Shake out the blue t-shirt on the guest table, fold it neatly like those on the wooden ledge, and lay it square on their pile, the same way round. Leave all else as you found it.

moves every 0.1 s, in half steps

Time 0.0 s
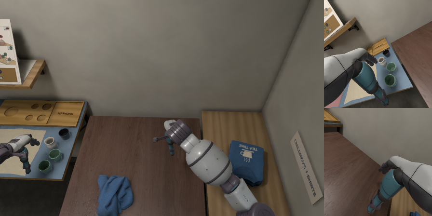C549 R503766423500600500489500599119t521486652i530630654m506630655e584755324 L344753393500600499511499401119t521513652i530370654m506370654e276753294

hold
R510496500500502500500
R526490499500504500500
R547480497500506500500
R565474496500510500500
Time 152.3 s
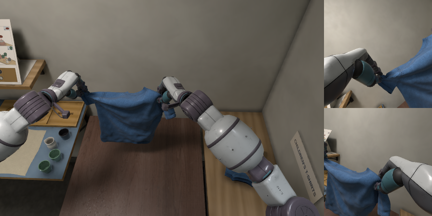C549 R493690426458585531491462592000t522548654i531565656m505558653e593700310 L413685430515585551477553418000t520453654i531437655m506438654e308708333

R524456495511508478500 L511550496493494502500
R516468495507506483500 L510536497e503510500
R507484498 L503520500497498500500
L500506500
R500500500500500500500
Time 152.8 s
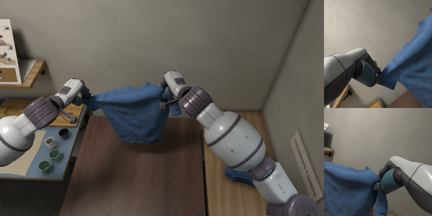C549 R497683425470588538490458590000t522548654i531565656m505558653e593698311 L414693429512587548479550416000t520453654i531437655m506438654e309710333

hold
hold
hold
hold
hold
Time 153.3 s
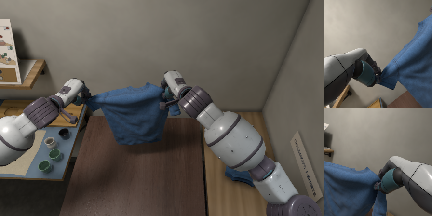C549 R497683425470588538490458590000t522548654i531565656m505558653e593698311 L414693429512587548479550416000t520453654i531437655m506438654e309710333

hold
hold
hold
hold
hold
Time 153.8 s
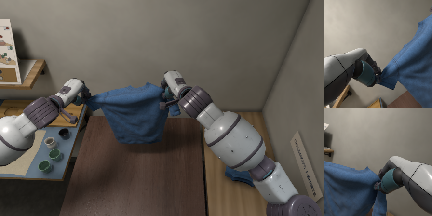C549 R497683425470588538490458590000t522548654i531565656m505558653e593698311 L414693429512587548479550416000t520453654i531437655m506438654e309710333

hold
hold
hold
hold
R500472480 L499486482
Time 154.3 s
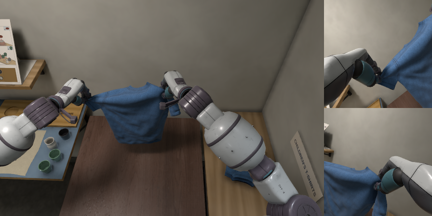C549 R497683425470588538490458590000t522548654i531565656m505558653e593698311 L414693429512587548479550416000t520453654i531437655m506438654e309710333

R498442462e508476493 L498470462
R499422447503500500500 L496446448503500500500
R498438459 L498448459e491470498
R500510530487500498500 L501510528488500503500e517484515
R504586600472500497500 L506586599472500507500e545508533
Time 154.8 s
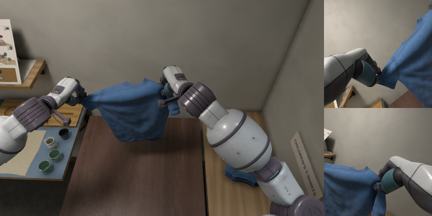C549 R497671418470588537490459591000t522548654i531565656m505558653e593693312 L414685422512587548479549416000t520453653i531437655m506438654e308706333

R502596601475500497500 L505596601475500504500e539516528
R501538543493500500500 L502538544492500501500
R498440439516500502500 L496442442515500496500
R497378369530500503500 L493382371529500494500
R499398387526500502500 L493404388525500496500
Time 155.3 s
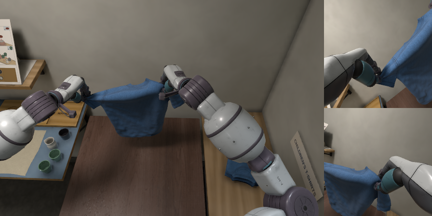C549 R497673421470589535490460591000t522548654i531565656m505558653e593693312 L414687425512588546479548415000t520453654i531437655m506438654e309706334

R499474467507500500500 L499476467507500500500e487492491
R502576581478500499500 L504576582479500505500e526508519
R504636647462500497500 L506636646462500507500e552516538
R500612614470498497500 L506612614469500505500
R500540540 L502540541
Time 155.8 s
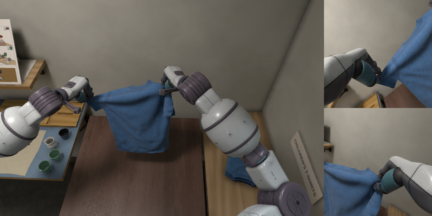C549 R498687433471593523489473596000t522548654i531565656m505558653e587697320 L415701437509594534477535409000t520453654i531437655m506438654e314708338

R500482483 L497484483
R501472468 L498474469
R499488487 L499490487
hold
hold
